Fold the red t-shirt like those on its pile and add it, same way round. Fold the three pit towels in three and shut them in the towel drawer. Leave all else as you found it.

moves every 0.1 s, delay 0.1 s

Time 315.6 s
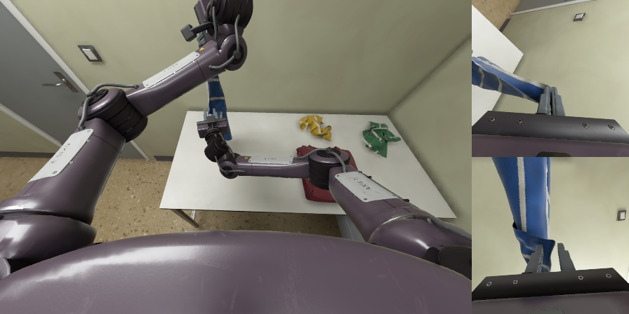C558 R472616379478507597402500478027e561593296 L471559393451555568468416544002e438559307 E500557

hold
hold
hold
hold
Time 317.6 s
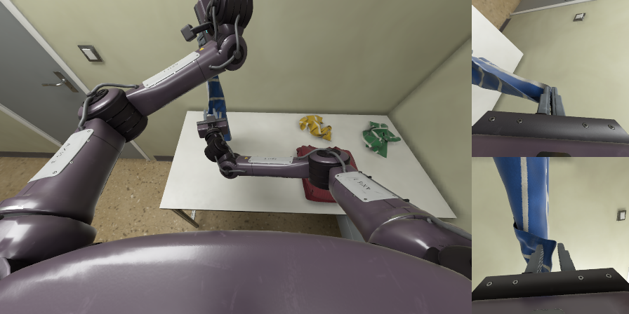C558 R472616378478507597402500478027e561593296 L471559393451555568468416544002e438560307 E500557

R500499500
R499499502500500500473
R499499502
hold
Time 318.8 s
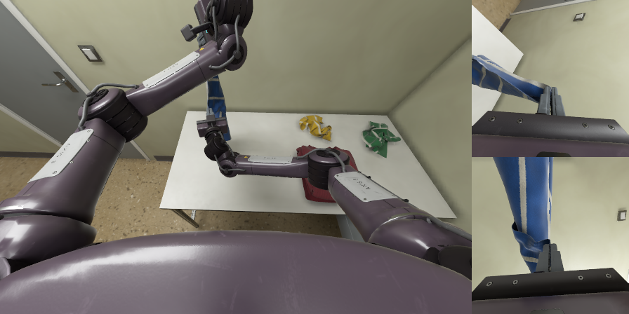C558 R472616380478507597402500478002e561593296 L471559393451555568468416544002e438560307 E500557

hold
hold
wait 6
R509498496500499495500 L498499495500502500500
R517498494499498491500e523491504 L496499493499504500500
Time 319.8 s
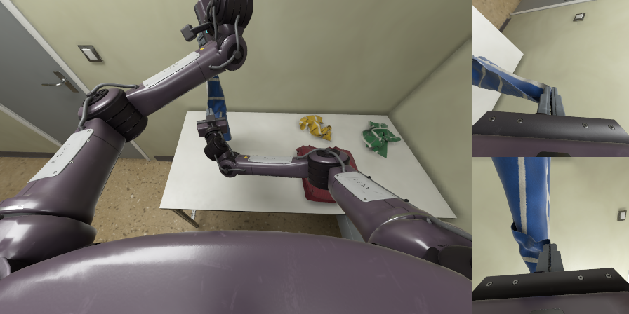C558 R473616379478508597403503478002e563593296 L471559392452555569469416545002e437560307 E500557

R519497493498497489500 L496499492499504499500
R519497493497497489500 L496499492499504499500
R519498494498497489500 L496499493500504500500
R519498494498497489500 L495500493500504500500
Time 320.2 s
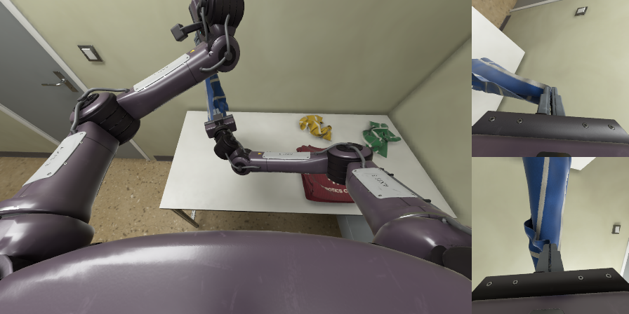C558 R481615377476515596405518473002e574588297 L469558390457556571471417548002e431562306 E500557

R518497494498497489500 L496501493499505500500
R518495495498497489500 L495502492499504500500
R518495495497497489500e523489496 L496502492499504499500
R518495494497497489500 L496503492499504499500
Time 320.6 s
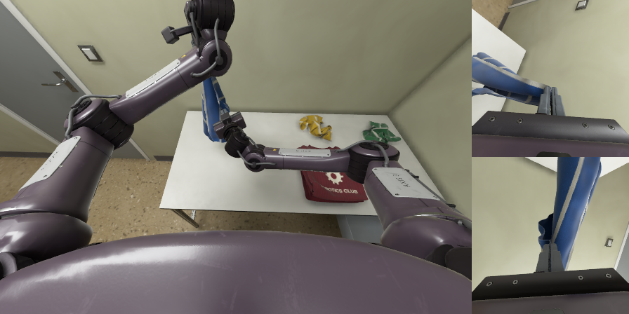C558 R489614375475523594411533468002e585583296 L467559387463557573474418551002e427565305 E500557

R518495494498497490500 L496503492499504500500
R518495494498497490500 L495502492499504500500
R518494495498497489500 L496504492499504500500
R517493495497497489500 L496505491500505500500
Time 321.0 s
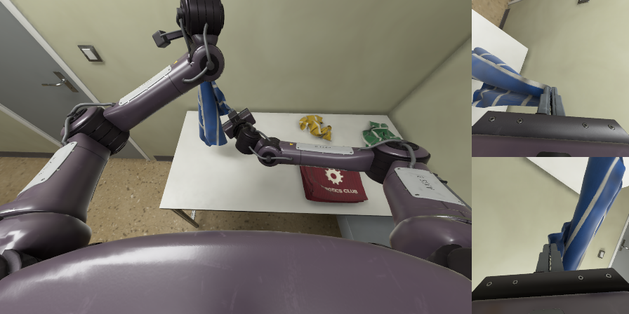C558 R497612373475530592419546463002e594580292 L465561385467558574478419554002e423569303 E500557

R517492495497497489500 L496506491499505500500
R517492495498497489500 L497505492499504499500
R516493495498497489500e513494493 L497505492499504499500
R516493495497497489500e511494494 L497505492499504500500
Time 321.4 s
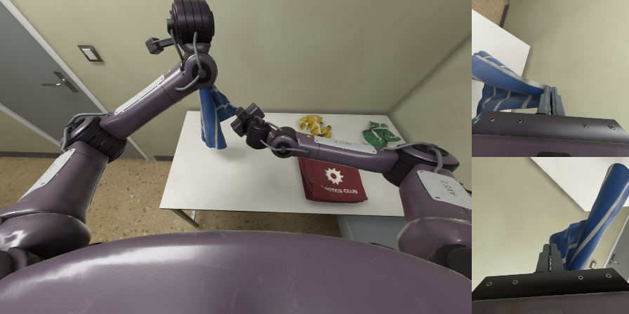C558 R505609372476538589430557457002e601577288 L464564382473559576481420556002e420574301 E500557

R515491496497497489500 L498506491499504500500
R514491495497497489500 L498508491499504500500
R515491495498497489500 L498508491499504500500
R514490496498497489500 L499508491499504500500
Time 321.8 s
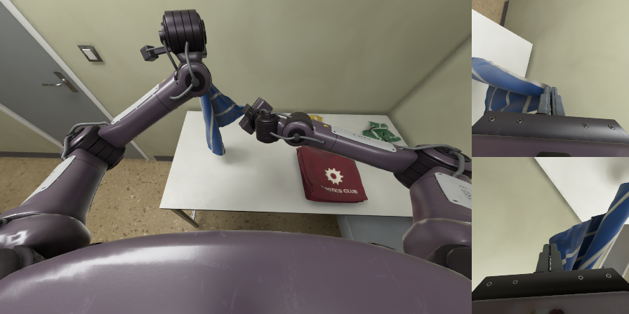C558 R511606370478544587441565452002e604576286 L463567379478560576484420558002e418577299 E500557

R515490496497497489500 L499508491500505500500
R514490496497497489500 L499508491500505499500
R513489496497497489500 L499508491499504499500
R512488496498497489500 L500509491499504500500
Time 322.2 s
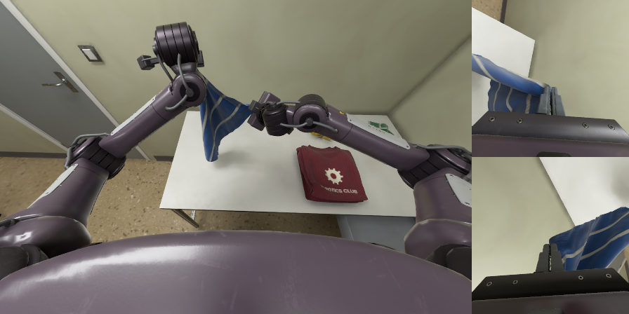C558 R518601369482551584456572447002e606575286 L463572375484561577488421560002e416584295 E500557

R512489496498497489500e496492507 L501510491499504500500
R512489496497497489500e495489510 L502510490499504500500e504518491
R512487496497497489500 L501510490499504500500e506520490
R512487496497497489500 L501510490499505500500e507520489
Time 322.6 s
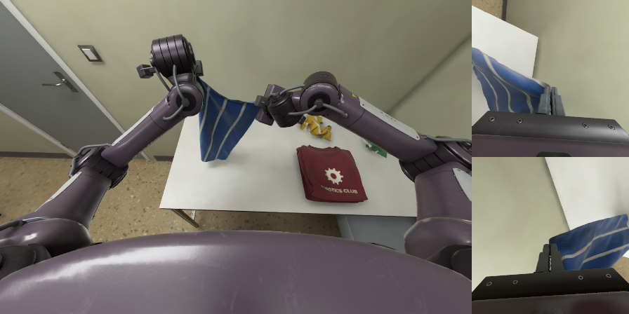C558 R524596368487557581471576442002e604571289 L463576372489563577492422562002e416591291 E500557

R510487496498497489500 L503510491499505500500
R509487496498497488500e493483511 L504510491499504500500
R509488496497498488500e494477512 L505510490500504500500
R509487496497498489500e495474509 L504511490500504499500
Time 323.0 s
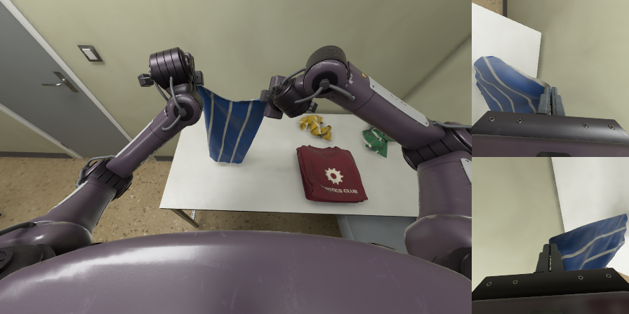C558 R528591367493560579486578439002e603566292 L465581369494564577496423563002e417595288 E500557

R508486496498497489500e499466506 L504511490499504499500
R508488496498497490500e501460503 L504510491499504500500
R506492497498498494500e501473501 L503506494
Re500492502 L501501497500501500500
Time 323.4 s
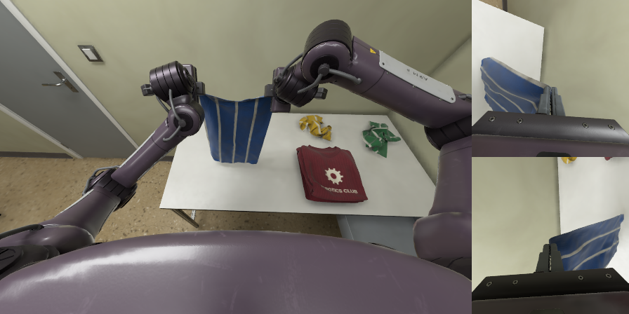C558 R532586366499564577500577436002e603549294 L467586366499564577499423564002e419601283 E500557

hold
hold
hold
hold
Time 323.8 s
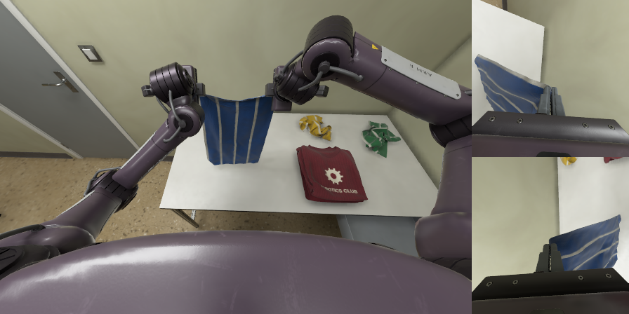C558 R532586366499564577500577436002e602549294 L467586366500564577499423564002e419602283 E500557

R499498497
hold
R499499498
hold
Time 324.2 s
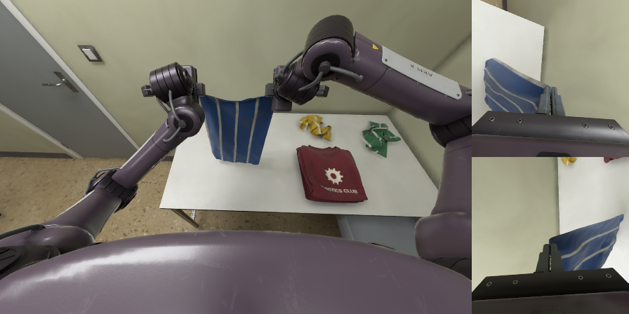C558 R532586366499564577500577436002e602549294 L467586366500564577499423564002e419602283 E500557

hold
hold
hold
hold
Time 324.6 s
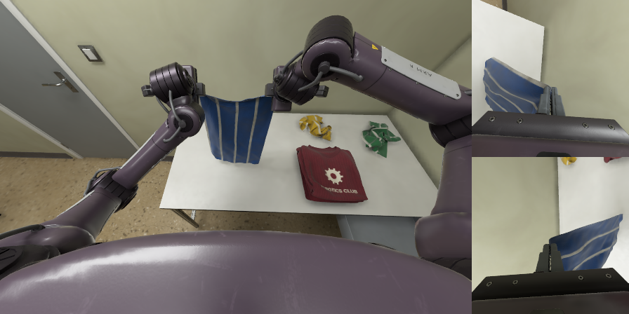C558 R532586366499564577500577436002e602549294 L467586366500564577499423564002e419602283 E500557

hold
hold
hold
hold
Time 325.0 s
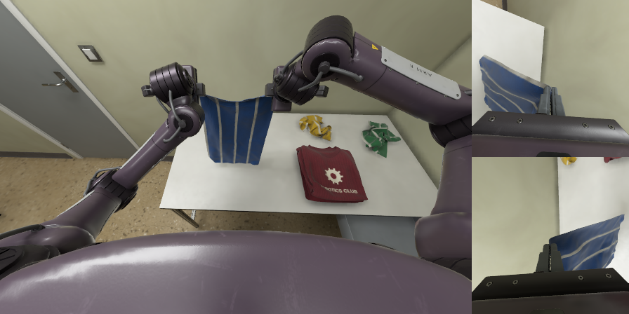C558 R532586366499564577500577436002e602549294 L467586366500564577499423564002e419602283 E500557

hold
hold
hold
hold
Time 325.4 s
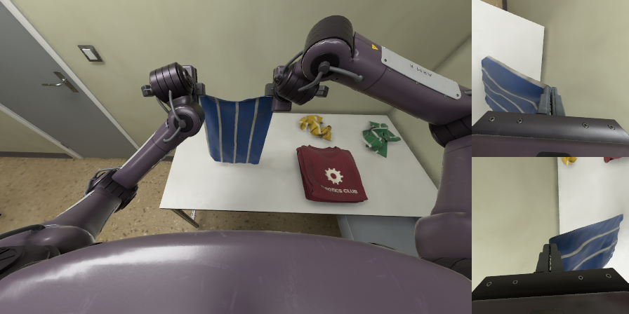C558 R532586366499564577500577436002e602549294 L467586366500564577499423564002e419602283 E500557

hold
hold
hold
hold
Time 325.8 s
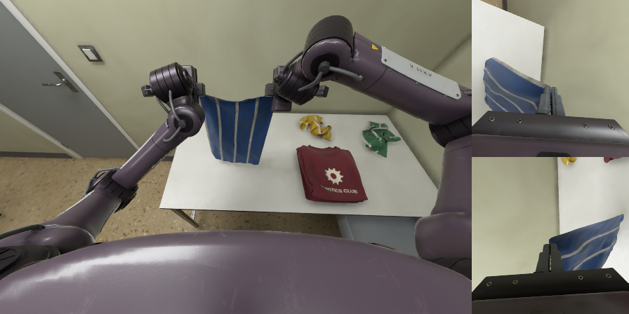C558 R532586366499564577500577436002e602549294 L467586366500564577499423564002e419602283 E500557

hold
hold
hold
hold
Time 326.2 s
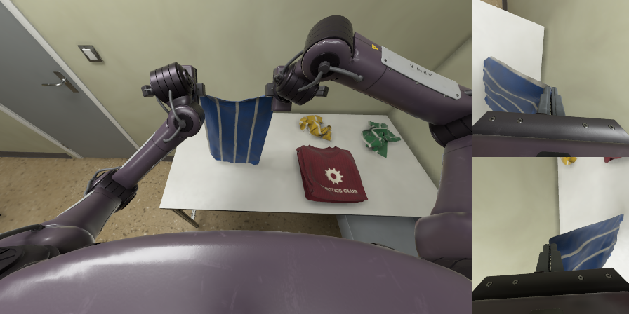C558 R532586366499564577500577436002e602549294 L467586366500564577499423564002e419602283 E500557

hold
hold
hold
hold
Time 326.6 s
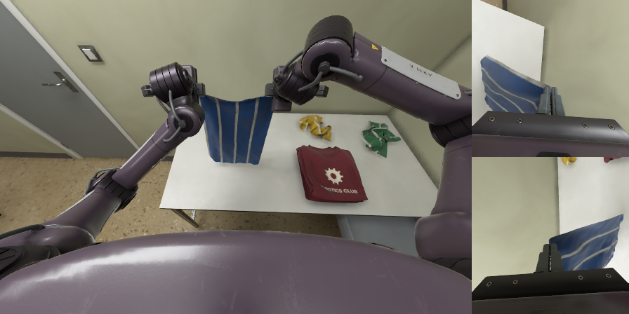C558 R532586366499564577500577436002e602549294 L467586366500564577499423564002e419602283 E500557

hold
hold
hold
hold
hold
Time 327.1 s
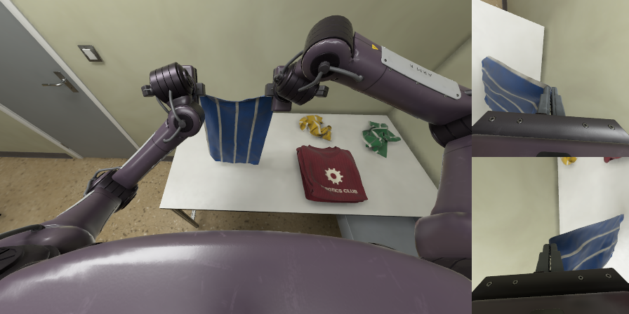C558 R532586366499564577500577436002e602549294 L467586366500564577499423564002e419602283 E500557

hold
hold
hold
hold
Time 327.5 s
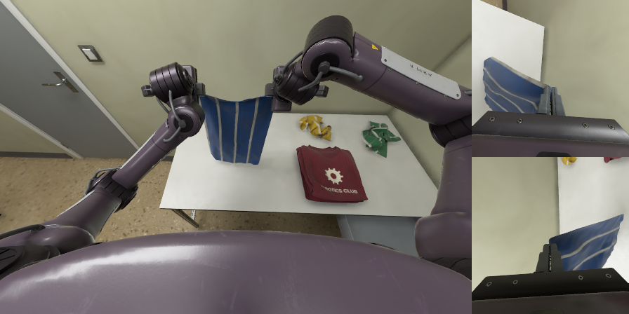C558 R532586366499564577500577436002e602549294 L467586366500564577499423564002e419602283 E500557

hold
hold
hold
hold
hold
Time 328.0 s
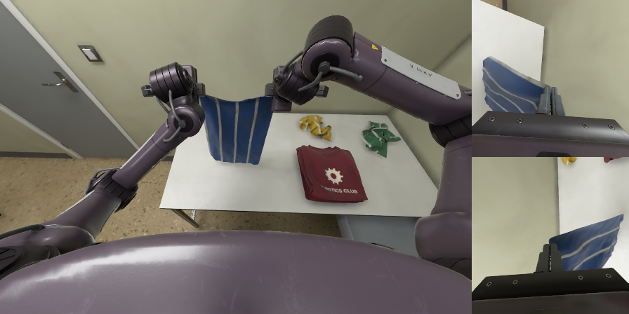C558 R532586366499564577500577436002e602549294 L467586366500564577499423564002e419602283 E500557

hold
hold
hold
R500500491499500499500e500492499 L499500491499500500500
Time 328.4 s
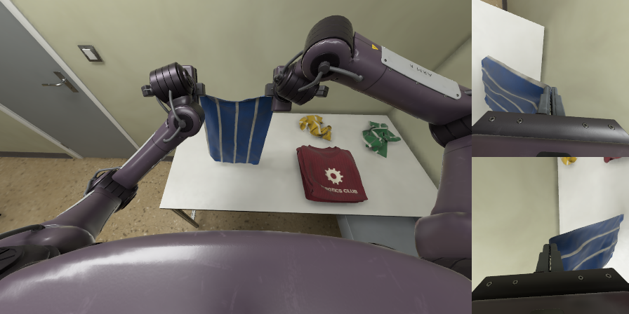C558 R532586366499564577500577436002e602549294 L467586366500564577499423564002e419602283 E500557

R500502484498501499500e500483499 L499502484498501500500
R500502480498501500500e501480497 L498502481498501500500
R501502480498500500500e501482496 L497502481498500500500
R502503481497500500500e501485496 L498502482497500500500
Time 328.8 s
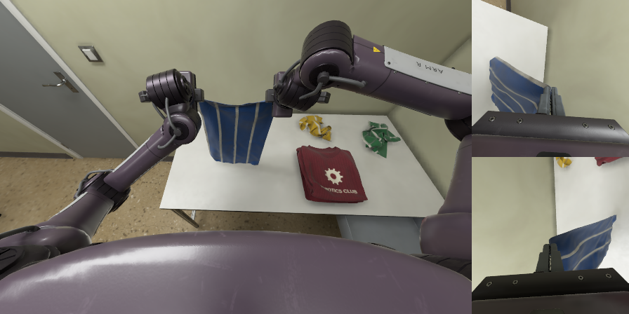C558 R532587360500566575500575434002e603543293 L466587360500566575500425566002e415600281 E500557

R501503482497501500500e500484497 L499502483
R501504483498501500500e499485497 L499504483498501500500
R501503483498500499500e499487497 L498504484497501500500
R501507488e499490498 L498507489498500500500
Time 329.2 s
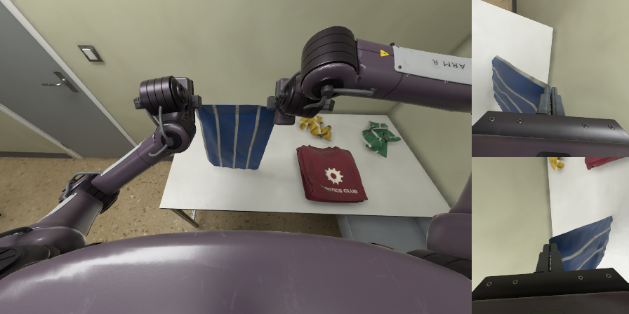C558 R533589352501569573500573431002e603534291 L465589352501569572500428569002e408599279 E500557

R500512494499500500500e498492499 L499512494
R500515499e498496500 L500515498
R501514502e498500501 L501514502
R501510507 L501509508e513514495
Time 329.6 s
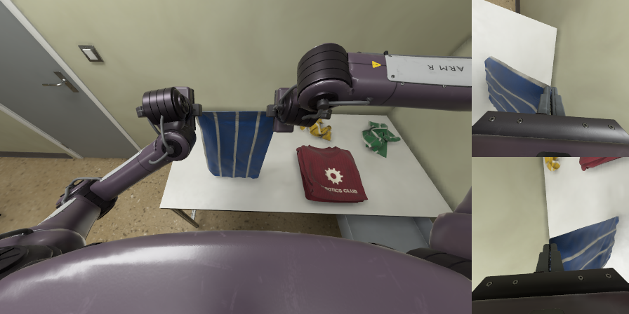C558 R533594351501569572500572431002e603532291 L465594351501570572500428570002e408601277 E500557

R501506512501500500500 L500505512501500500500e519517494
R500504514 L500505514e522516495
R500503515501500500500 L500504514502500501500e522513498
R500504515501500500500 L500503514
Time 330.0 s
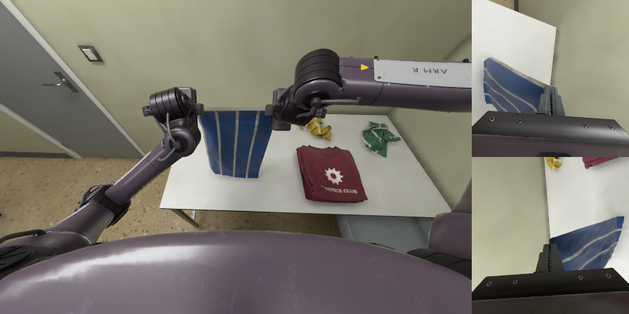C558 R533598358501568573500573432002e603534291 L465598358501569573501427569002e416608274 E500557

R500504514 L500503514501500500500
R500503514502500500500 L500503515
R500504514 L500504514502500500500
R500506513 L500506513
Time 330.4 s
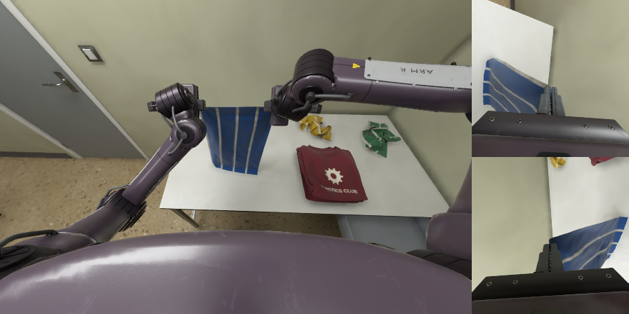C558 R533600365501567574500574433002e602536292 L465600365501568574501426568002e427613273 E500557

R500507512 L500507512
R500509511 L500509511
R500511510 L500510510
R500511510 L500511509
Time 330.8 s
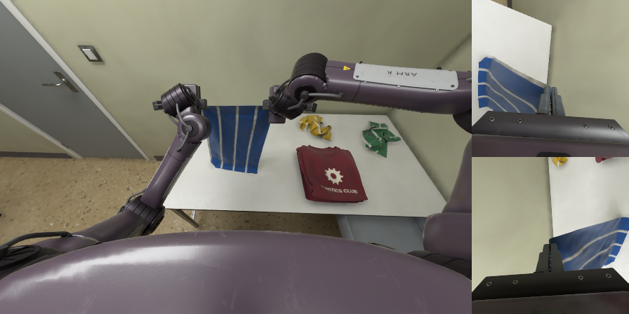C558 R533604371501567574500574433002e601539294 L465604371501567574501426567002e439617269 E500557

R499511510 L500511509
R499511510 L500511510
R500510510e495503504 L500511510
R500511510 L499511510
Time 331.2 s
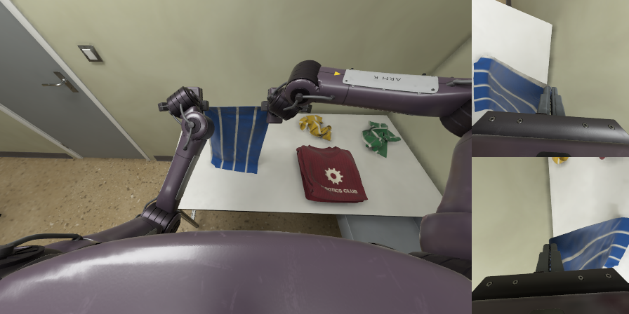C558 R533610376501567574500574433002e599541295 L466610376501567574501426567002e450619266 E500557

R500510510 L499511509
R499511510 L499511509
R499510510 L499510510e510498500
R499511510 L500510510e504499501
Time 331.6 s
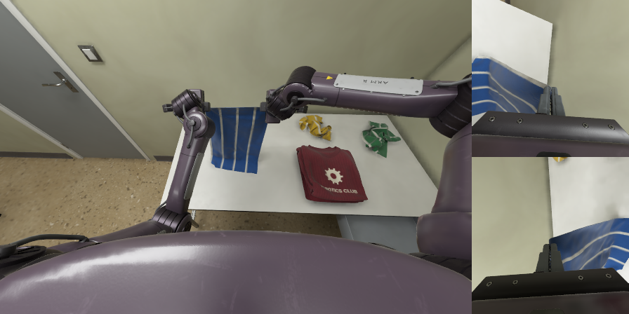C558 R533615381501567574500574433002e597543297 L465615381501567574501426567002e456618264 E500557

R500511510 L499510510e501499502
R499511510 L499511510e501499503
R499511510 L499511510e501498504
R500510510 L500510510e503497505
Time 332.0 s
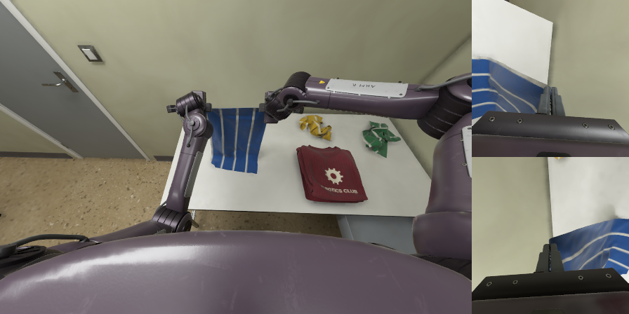C558 R533620386501567574500574433002e595546299 L466620386500567574501426567002e456618265 E500557

R500510510 L499510510e501497506
R500511510 L499511510e499497506
R500511510 L499511510e501496507
R499510510 L499511510
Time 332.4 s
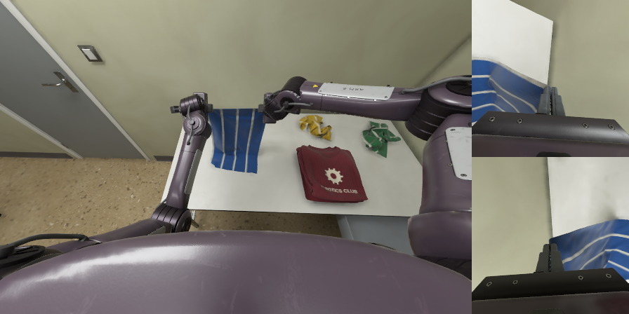C558 R533625391501567574499574433002e593548300 L466625391500567574501426567002e455618266 E500557

R499511510 L499511510
R500511510 L500511510
R500511510 L500511510
R500511510 L500510510
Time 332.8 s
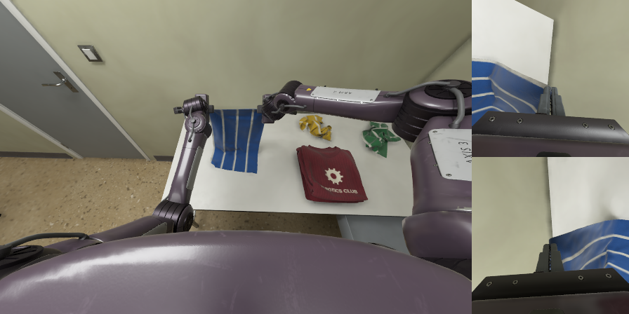C558 R533631397501567574499574433002e588552302 L466631397501567574501426567002e457616269 E500557

R500510510 L499510510
R499510510 L499511510
R499511510 L499511510
R500510510 L499510510
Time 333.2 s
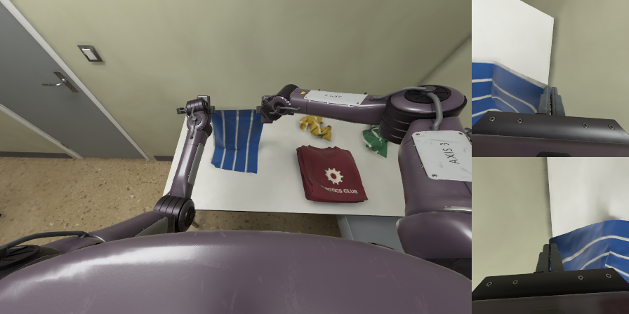C558 R533636401501567574500574433002e585554303 L466636402501567574501426567002e458614271 E500557

R500511509 L500511509
R500510510 L500511509
R500511510e483507505 L499511510
R500511510 L499510510
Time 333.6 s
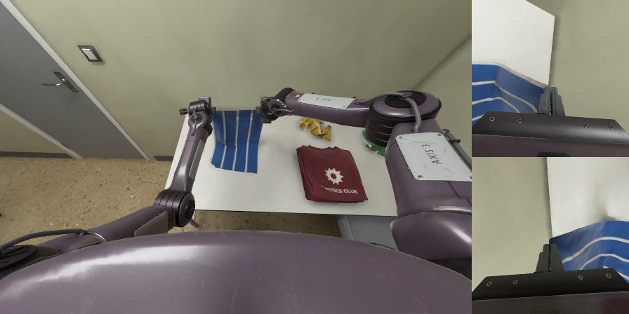C558 R533641406501567574499574433002e581558305 L466641407501567574501426567002e458612275 E500557

R500509509 L500510509
R500505504 L500505505
hold
R500498498
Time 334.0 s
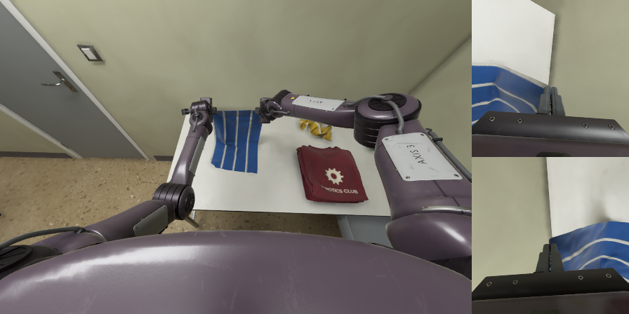C558 R533644410501567574500574433002e576560305 L466645410501567574501426567002e458609278 E500557

hold
L499499498
hold
hold
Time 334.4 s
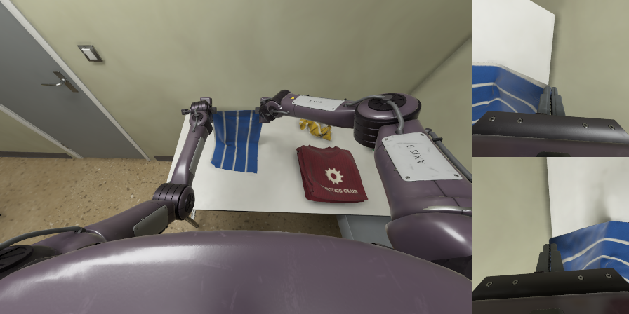C558 R533644410501567574500574433002e576560306 L466644410501567574501426567002e458609279 E500557

hold
hold
hold
hold
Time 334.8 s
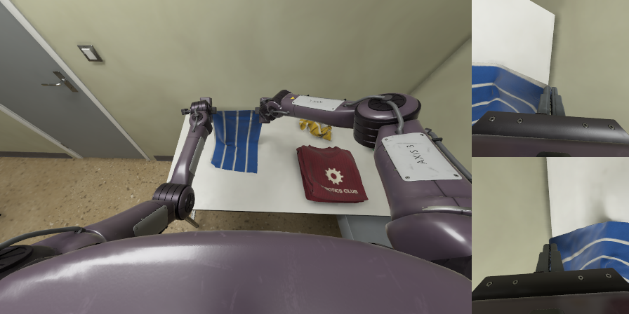C558 R533644410501567574500574433002e576560306 L466644410501567574501426567002e458609278 E500557

hold
hold
hold
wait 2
B502500500
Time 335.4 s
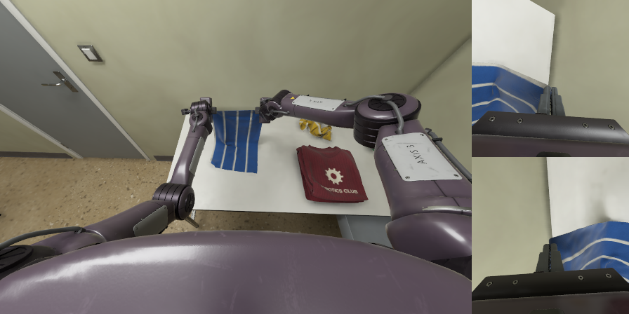C558 R533644410501567574500574433002e576560306 L466644410501567574501426567002e458609278 E500557

B509500500
B519500500
B527500500
B532500500
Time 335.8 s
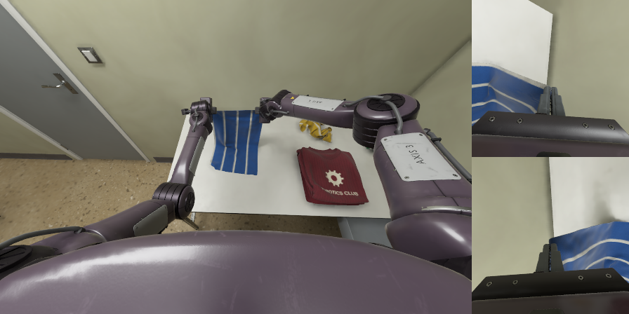C557 R534644411501567574500574433002e575561308 L466644412501567574501426567002e458609281 E500557

B535500500
B534500500
B530500500
B523500500
